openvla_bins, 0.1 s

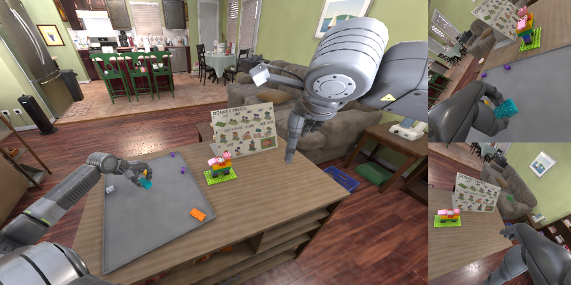R 187 2 392, 0 81 59, 43 -53 73, 96, tips 15 -12 123, 21 106 124, 4 106 125, -13 107 122, -28 104 102. L -320 176 734, 0 81 59, -48 52 -71, 27, tips 15 -24 124, 24 -66 125, 6 -66 125, -10 -40 63, -21 -39 57. Base. Camera 660, 0 -81 -59

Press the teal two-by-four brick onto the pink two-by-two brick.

128 128 128 128 128 128 255 128 128 128 128 128 128 128 128 128 128 128 128 128 128 128 146 120 129 129 119 122 32 128 128 128 128 128 128 128 128 128 128 128 128 128 128 128 128 128 128
